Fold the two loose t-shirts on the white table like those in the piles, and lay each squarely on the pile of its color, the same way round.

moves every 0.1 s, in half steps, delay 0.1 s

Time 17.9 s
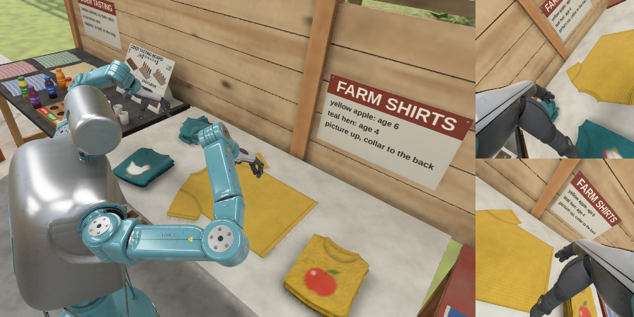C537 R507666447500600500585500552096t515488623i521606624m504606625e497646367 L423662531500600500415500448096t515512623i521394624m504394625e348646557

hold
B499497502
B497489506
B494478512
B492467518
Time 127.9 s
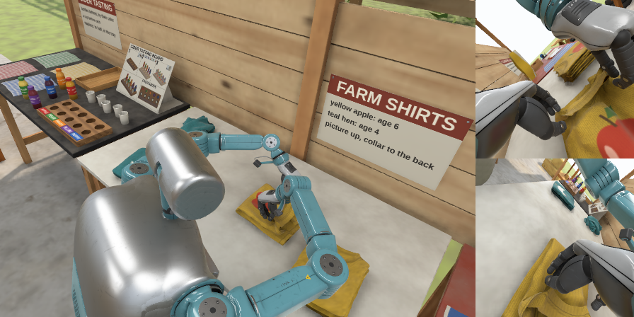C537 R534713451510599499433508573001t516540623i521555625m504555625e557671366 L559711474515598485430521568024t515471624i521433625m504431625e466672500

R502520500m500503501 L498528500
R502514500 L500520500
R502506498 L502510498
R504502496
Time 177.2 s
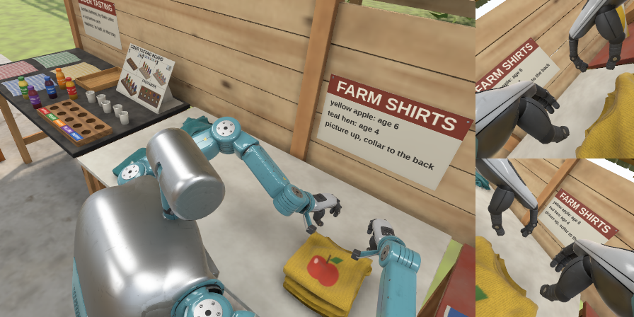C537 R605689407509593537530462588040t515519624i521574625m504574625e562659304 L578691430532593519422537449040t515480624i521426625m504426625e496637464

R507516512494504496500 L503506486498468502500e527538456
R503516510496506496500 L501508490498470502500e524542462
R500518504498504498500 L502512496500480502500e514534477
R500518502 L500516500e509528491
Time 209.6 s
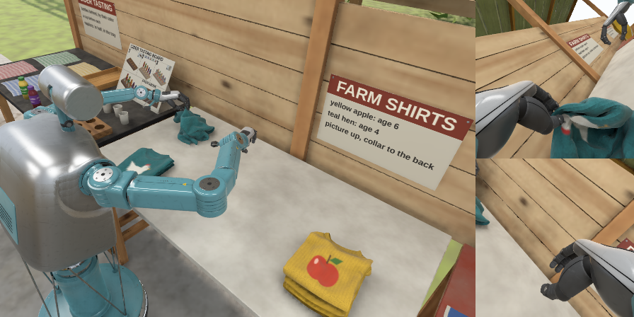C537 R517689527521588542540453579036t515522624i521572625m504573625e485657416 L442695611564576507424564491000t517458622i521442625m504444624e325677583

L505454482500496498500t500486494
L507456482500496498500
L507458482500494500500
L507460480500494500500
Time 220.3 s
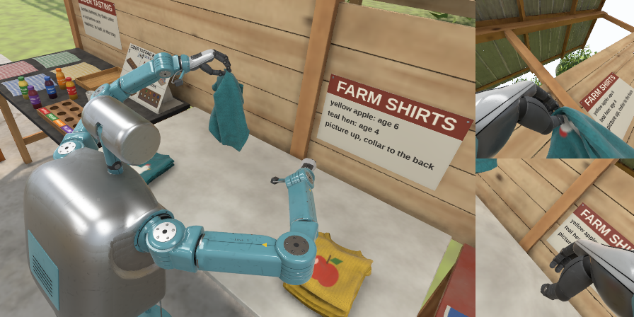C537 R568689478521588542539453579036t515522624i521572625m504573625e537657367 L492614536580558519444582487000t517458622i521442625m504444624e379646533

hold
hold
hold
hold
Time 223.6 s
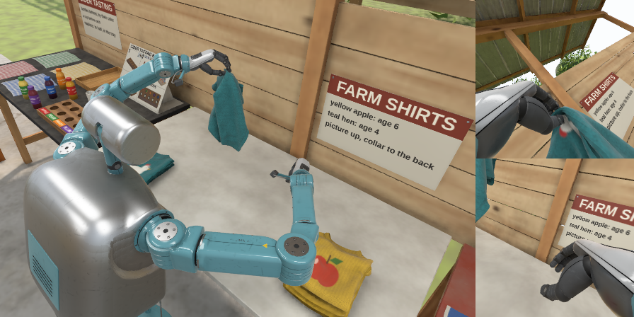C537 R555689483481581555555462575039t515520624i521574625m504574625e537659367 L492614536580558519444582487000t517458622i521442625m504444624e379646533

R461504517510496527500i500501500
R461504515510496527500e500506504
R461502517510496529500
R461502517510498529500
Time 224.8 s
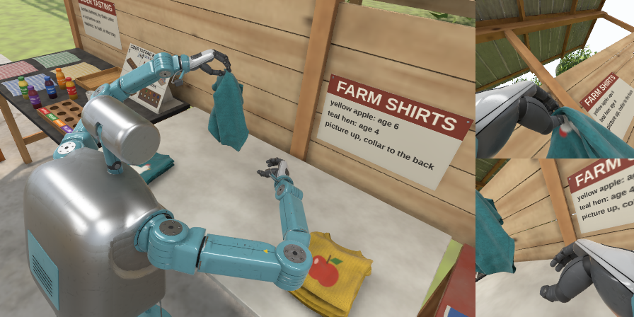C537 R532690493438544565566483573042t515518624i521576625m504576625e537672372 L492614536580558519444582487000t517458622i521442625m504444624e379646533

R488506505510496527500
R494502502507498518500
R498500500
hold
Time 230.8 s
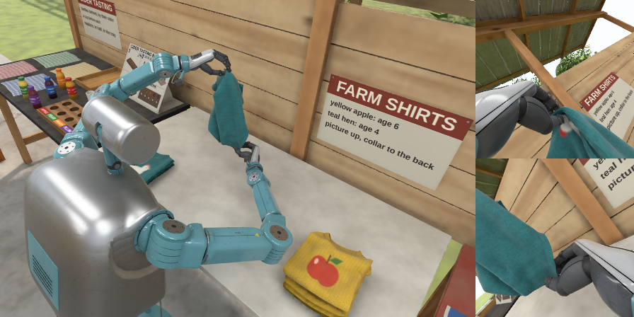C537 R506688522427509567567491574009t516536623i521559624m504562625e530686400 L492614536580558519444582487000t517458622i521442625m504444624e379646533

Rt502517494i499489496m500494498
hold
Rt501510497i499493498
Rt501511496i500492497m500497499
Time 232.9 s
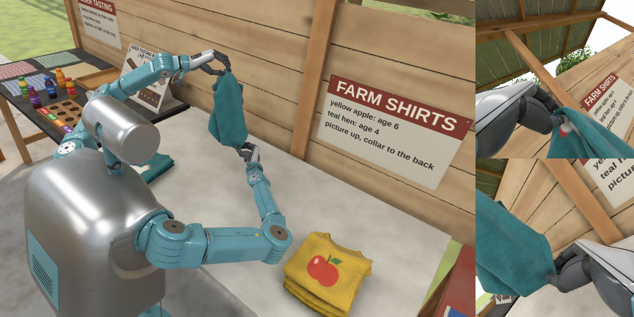C537 R506688522427509567567491574000t515542622i521556625m504556624e530686400 L492614536580558519444582487000t517458622i521442625m504444624e379646533

R511484489495500486500 L496502502500500502500
R521476481495500478500 L494504506498498504500
R528472474492502476500 L493506509498498504500
R534468470492502476500 L491508509498500504500
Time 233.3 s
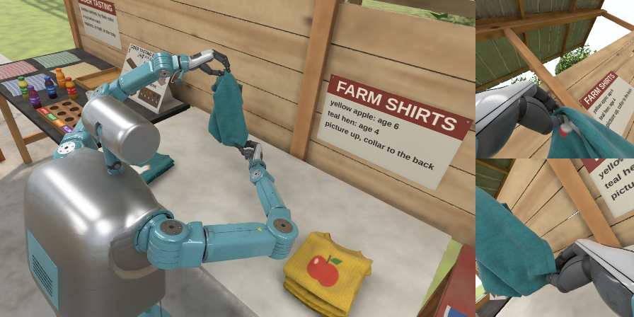C537 R509685519428519567566486574000t516542622i521556625m505556624e533678399 L491615536578559519443581486000t517458622i521442625m504444624e379645533

R536464466492500474500 L489510509498500504500
R536462464492500474500 L489510509500498504500
R540458465492500476500 L489510509500498504500
R538456465492500476500 L487510511
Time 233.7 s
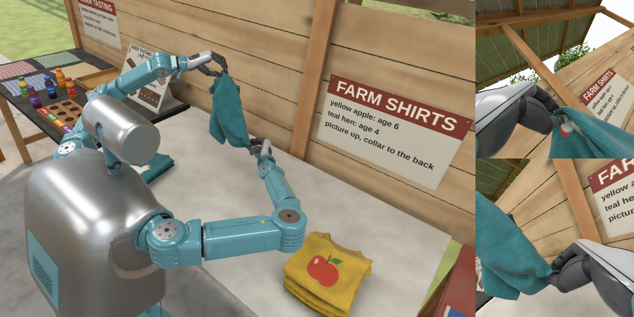C537 R516679513433533567564479574000t516542622i521556625m505556624e537661392 L489617538577561519441579485000t517458622i521442625m504444624e377646533

R534456468492502474500 L487512511498500504500
R528452472492502474500 L489510511498498504500
R524452476492500476500e491438479 L489510511498498504500
R519452481492500476500 L491512509498498504500
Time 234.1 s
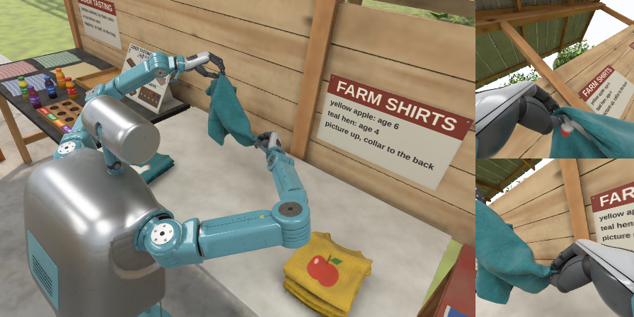C537 R524669506442549565560471575000t516543622i521556625m505556624e537648385 L486619540575563520439577484000t517458622i521442625m504444624e374646533

R515448485494504474500 L491512509498498506500
R511440487498506474500 L489512509498498506500
R509432487498508476500 L487514509498498506500
R509428487498508476500 L489516509498498506500
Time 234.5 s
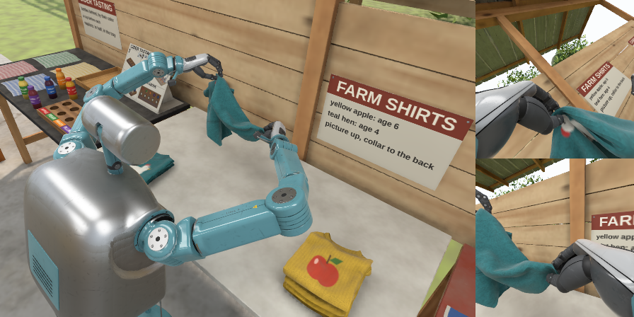C537 R528657502454560565556463574000t516543622i521556625m505555624e533634382 L484622542572567520436575482000t517458622i521442625m504444624e372647533

R507424487498506474500 L488516507498498506500
R505424488498506474500 L488516507498498506500
R505426490498506474500 L488516507498498506500
R503430492498508476500e465454492 L490514507498498506500
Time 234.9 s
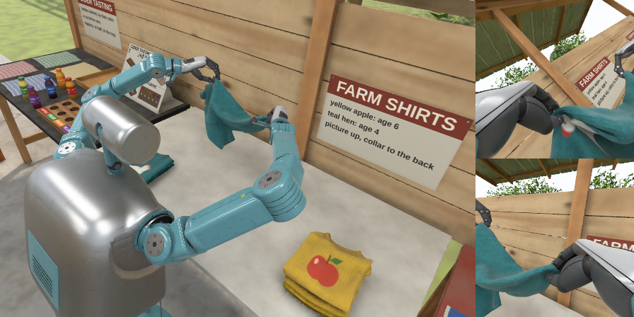C537 R530642500469568566552454572000t516543622i521556625m505555624e525619379 L481626544569570520433571480000t517458622i521442625m504444624e370648533

R504438494498508476500 L492514505498498506500
R502450494498508474500 L492510505498498506500
R500462496498506474500e468466498 L494508504498496506500
R500474498499504480500e480480499 L496504504498498504500
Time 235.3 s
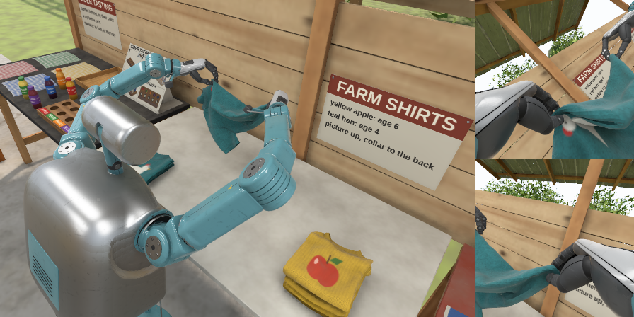C537 R531630498486573567546445570000t516543622i521556625m505555624e517609378 L479629545565573520430568479000t517458622i521442625m504444624e369648533

R502488498e490490499 L500502500
R502498500500502498500e496496500 L500500500500500502500
R498500500
hold
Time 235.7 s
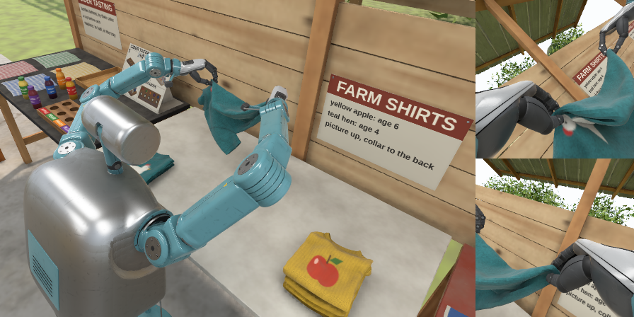C537 R531628498492574567544443569000t516543622i521556625m505555624e514607378 L479629545564574520429567478000t517458622i521442625m504444624e369647533

hold
hold
hold
hold
hold
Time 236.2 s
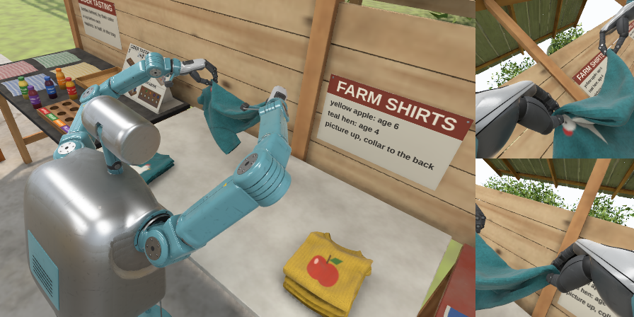C537 R531628498492574567544443569000t516543622i521556625m505555624e514607378 L479629545564574520429567478000t517458622i521442625m504444624e369647533

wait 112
R496488502502500498500 L502502500498498500500
R490474507506500494500e490492503 L502504498498498502500
R485462509508500493500e488490505 L504506496
R481456511506500494500e492492507 L504506494500500504500
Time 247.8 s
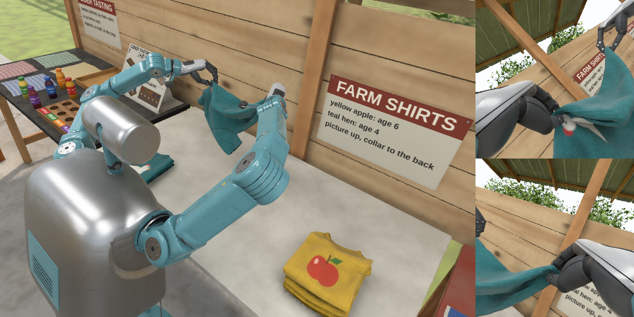C537 R530625499494573568543441568000t516543622i521556625m505555624e513606378 L479630545563575520429566476000t517458622i521442625m504444624e369647533

R479450513506502494500e499498508 L506506494498498504500
R477446516508502493500e505504512 L506506494498498504500
R477440516508500493500e509508513 L506510494
R477438516508500493500e507508518 L506510494498498502500
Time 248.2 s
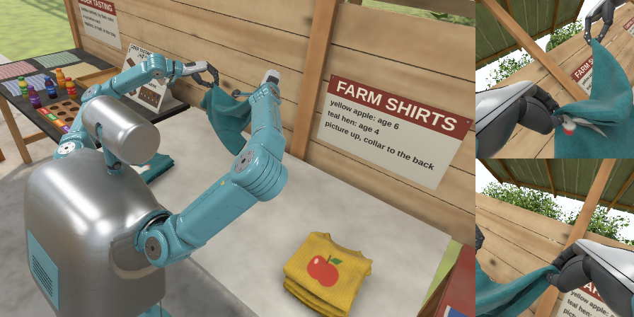C537 R526615502497570571541436565000t516543622i521556625m505555624e513605380 L480631544561577520427564475000t517458622i521442625m504444624e371647533

R475438516508500493500e505508522 L506510494498498504500
R475438518508500493500e506508526 L506508494
R475438516508500493500e504506530 L506508496500500504500
R477442516508502493500e502506530 L504508494498500504500
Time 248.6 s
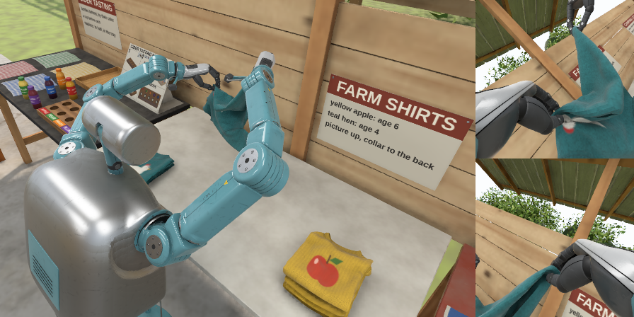C537 R520600506501566575537430561000t516543622i521556625m505555624e514607384 L481633543559578520426562474000t517458622i521442625m504444624e372647533

R479450513508502493500e500504528 L504508496498498504500
R481456513508500493500e498502526 L504506496
R483462509508500493500e499504522 L504504496498498502500
R485472509506500494500e501506520 L502504498498498504500
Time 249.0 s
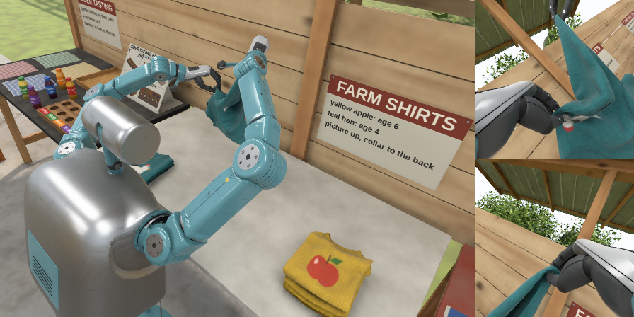C537 R516589509505562578534425557000t516543622i521556625m505555624e514608390 L482635542557580520425560473000t517458622i521442625m504444624e373646533

R486478507506500496500e501504516 Lt500491497i499510497m501503499
R490484507e499502514 L500502500500500502500t499502500i499502499m500498500
R490486505502500498500e499502514 Lt498508502i500497500m500495501
R490490505e499502514 L500500500498500502500t498509502
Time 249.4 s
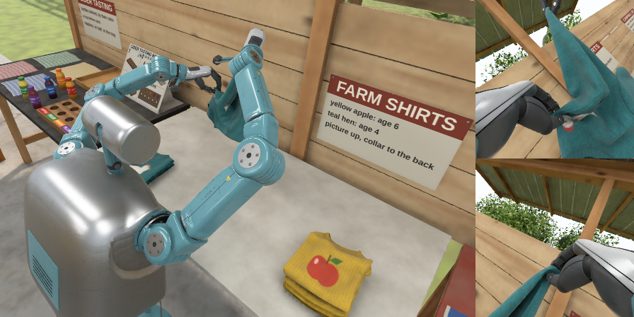C537 R514585510506560580532423555000t516543622i521556625m505555624e514609394 L482635541555581520424558472002t516460623i521443625m504443624e374646533

R490492505 Lt499512502i500492501m500493501
R492490505502500500500 L500500500498500502500t500505500i500496500m500497500
R492490505 L500500500500500502500t500507500i500494500m500494500
R492490503502500500500 L502500500500500502500t500501500i500499500m500499500
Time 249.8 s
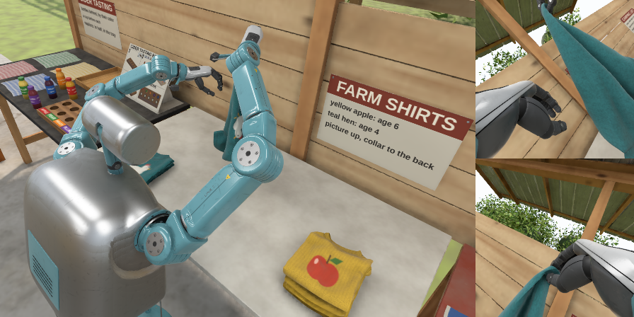C537 R512583511507559580532422555000t515543622i521556625m505555624e513609396 L482636542554582519423557471019t515470624i521436625m504436625e374645533

R492492503502500498500 L502500500500500502500t500506500i500494500m500494500
R494492502 L500500500498500504500t500502500i500498500m500498500
R496492502 Lt500507500i500493500m500493500
R496490500502500500500 L500502500498500502500t500502500i500498500m500498500
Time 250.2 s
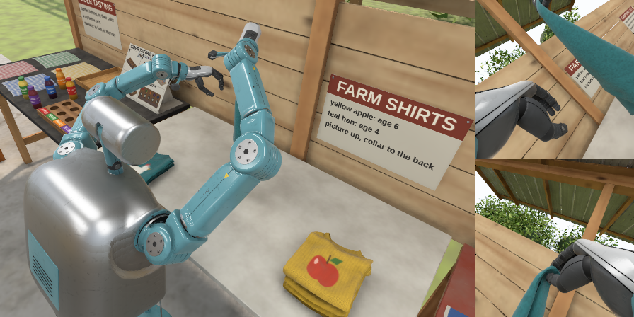C537 R510581512507558581531422554000t515543622i521556625m505555624e512608397 L482636541552584518422555471028t515475624i521432625m504431625e375645533

R496490500 L496502504488502499500t500505500i500495500m500495500
R498490500 L491504509476504496500t500502500i500498500m500498500
R498490502502500498500e501502508 L483510513470504494500t500504500i500497500m500497500
R496488500 L479514513470504494500
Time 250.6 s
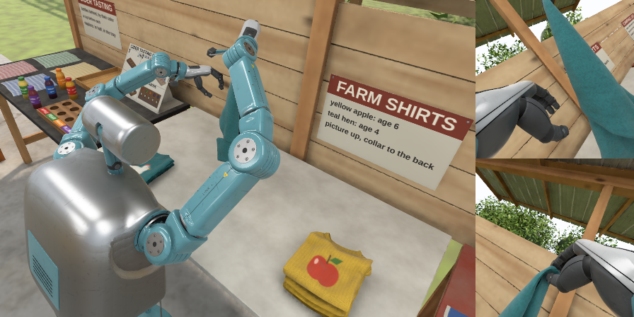C537 R510579512508558581531421553000t515543622i521556625m505555624e512608398 L481636542553584508422553466037t515479624i521427625m504427625e374646533

R496488500 L473516516470502494500i500498500m500498500
R496486498502500500500 L467520518470502494500e466520502
R496486500 L463522521468504494500e460524501
R498486500502500500500 L463522521470504494500t500501500i500499500m500499500
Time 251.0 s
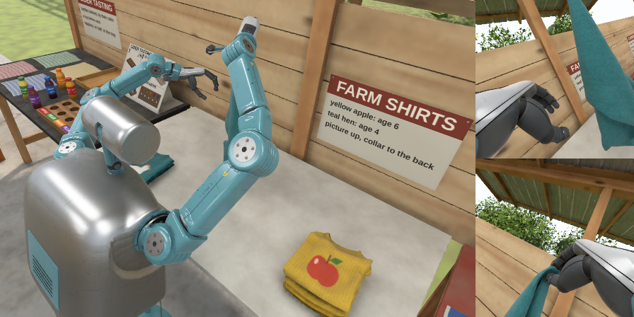C537 R509577512508557582530420552000t515543622i521556625m505555624e511607399 L475640545557581488424547456042t515481624i521425625m504425625e368650534

R498488500502500498500 L461524521470504494500
R498488498 L461524521470504494500i500499500m500499500
R498488498502500500500 L461524521470504494500
R498490500502500500500 L465522518470504496500t501501500i500499500
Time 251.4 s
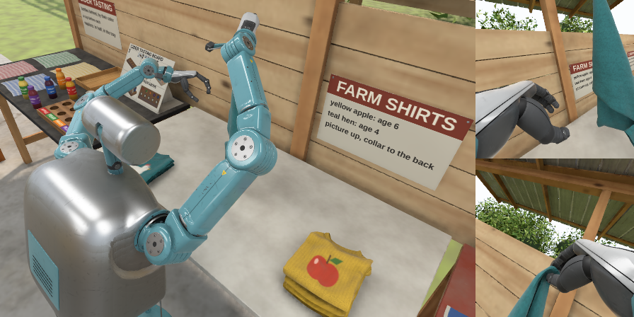C537 R509574512508556583529419551000t515543622i521556625m505555624e510607399 L467645548560574469424540449043t515482624i521424625m504424625e361656534

R498492500 L469520518470504496500
R498492500502500498500 L473518516468504494500t500501500m500499500
R500494500 L477514514468504494500t500501500
R500496500502500500500 L485512509472504496500
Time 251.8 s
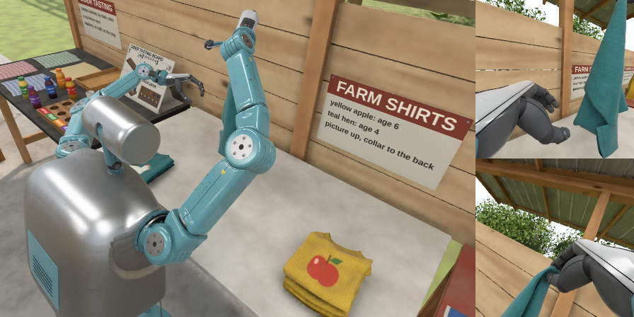C537 R508572512509555583529418550000t515543622i521556625m505555624e509607400 L461648551562562451424531443045t515483624i521423625m504423625e356661533

L492506507484502497500
L498504502494500498500
hold
hold
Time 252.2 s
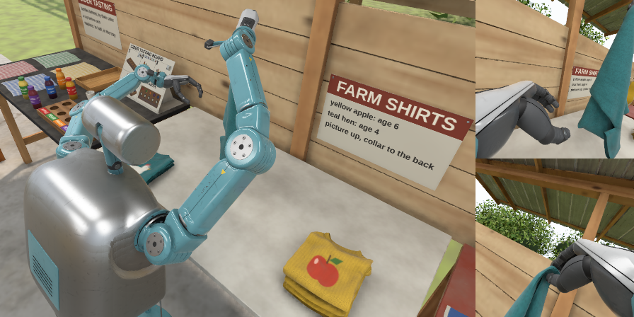C537 R508572512509554584529418550000t515543622i521556625m505555624e509606400 L459649552562555444424526441045t515483624i521423625m504423625e355664533

hold
R500498500
hold
hold
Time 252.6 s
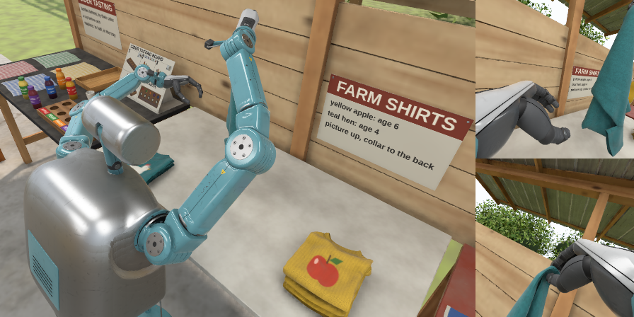C537 R508572512509554584529418550000t515543622i521556625m505555624e509606400 L459649552562555444424526440045t515483624i521423625m504423625e355664533

hold
hold
hold
hold
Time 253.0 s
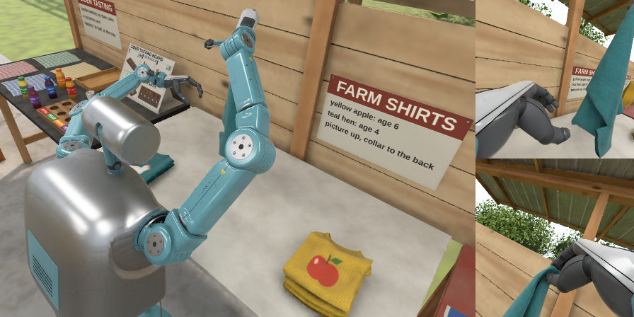C537 R508572512509554584529418550000t515543622i521556625m505555624e509606400 L459649552562555444424526441045t515483624i521423625m504423625e355664533

hold
hold
hold
hold
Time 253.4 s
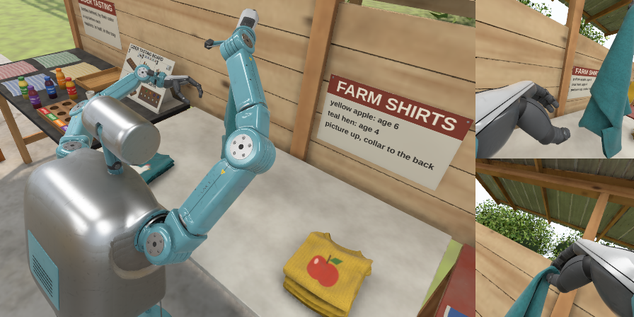C537 R508572512509554584529418550000t515543622i521556625m505555624e509606400 L459649552562555444424526441045t515483624i521423625m504423625e355664533

hold
hold
hold
hold
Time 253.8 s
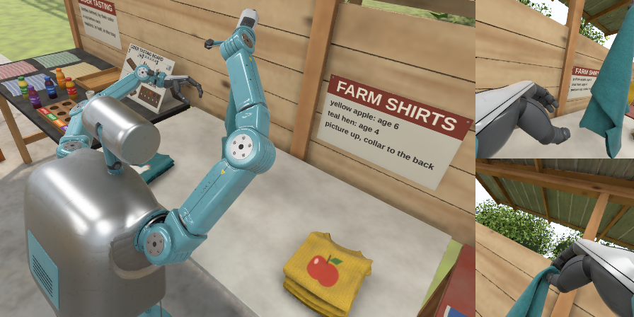C537 R508572512509554584529418550000t515543622i521556625m505555624e509606400 L459649552562555444424526441045t515483624i521423625m504423625e355664533

hold
hold
hold
hold
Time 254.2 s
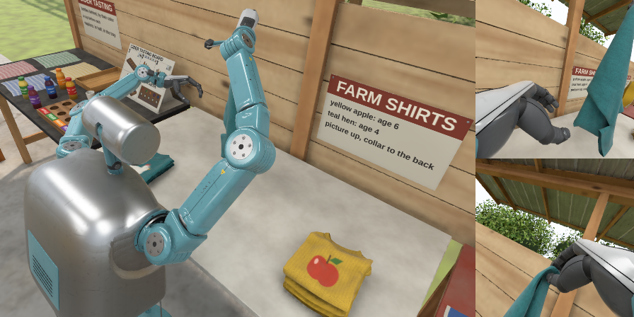C537 R508572512509554584529418550000t515543622i521556625m505555624e509606400 L459649552562555444424526441045t515483624i521423625m504423625e355664533

hold
hold
hold
hold
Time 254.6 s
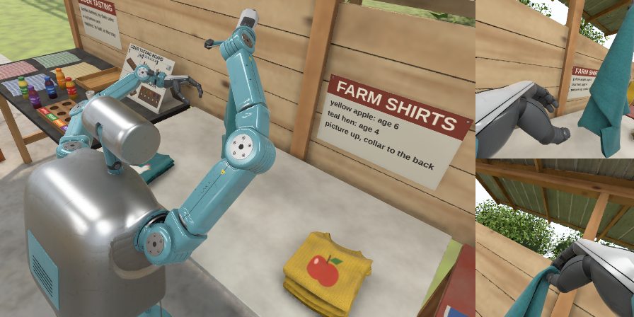C537 R508572512509554584529418550000t515543622i521556625m505555624e509606400 L459649552562555444424526441045t515483624i521423625m504423625e355664533

hold
hold
hold
hold
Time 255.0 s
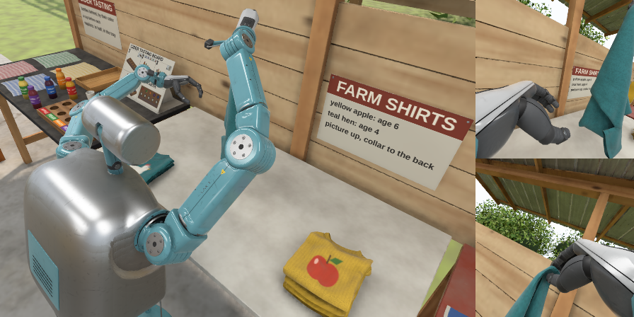C537 R508572512509554584529418550000t515543622i521556625m505555624e509606400 L459649552562555444424526441045t515483624i521423625m504423625e355664533

hold
hold
hold
hold
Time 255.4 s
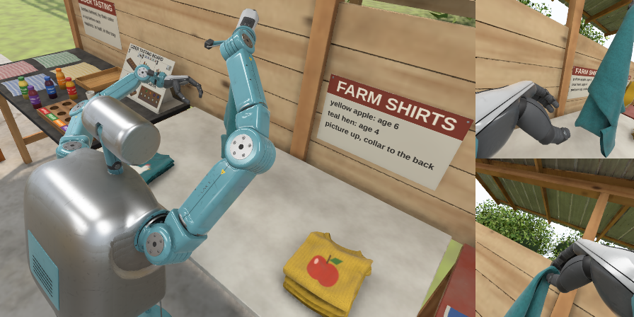C537 R508572512509554584529418550000t515543622i521556625m505555624e509606400 L459649552562555444424526441045t515483624i521423625m504423625e355664533

hold
hold
hold
hold
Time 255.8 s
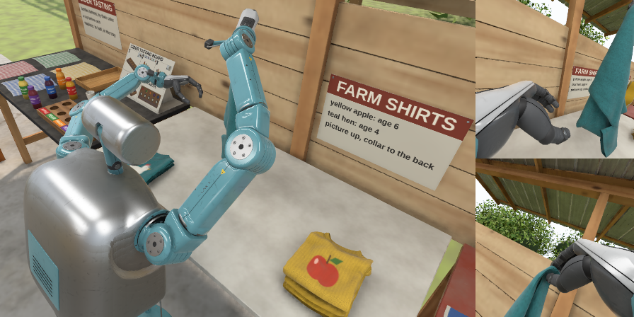C537 R508572512509554584529418550000t515543622i521556625m505555624e509606400 L459649552562555444424526441045t515483624i521423625m504423625e355664533

hold
hold
hold
hold
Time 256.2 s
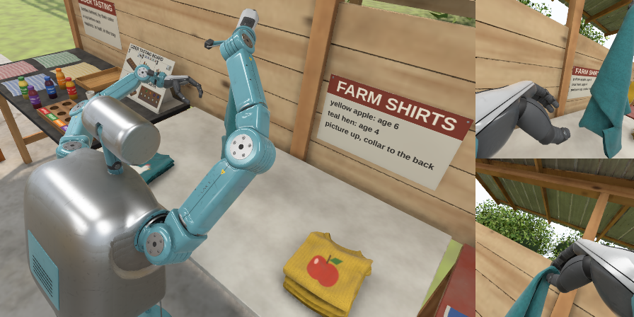C537 R508572512509554584529418550000t515543622i521556625m505555624e509606400 L459649552562555444424526441045t515483624i521423625m504423625e355664533

hold
hold
hold
hold
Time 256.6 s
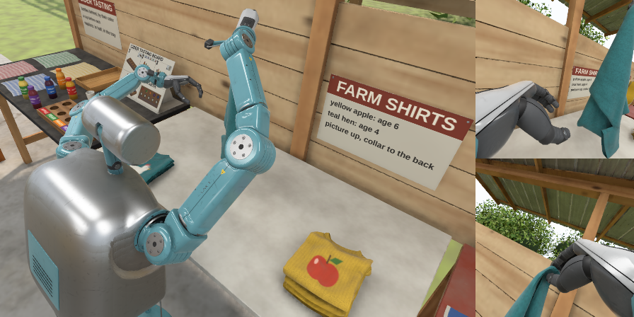C537 R508572512509554584529418550000t515543622i521556625m505555624e509606400 L459649552562555444424526441045t515483624i521423625m504423625e355664533

hold
hold
hold
hold
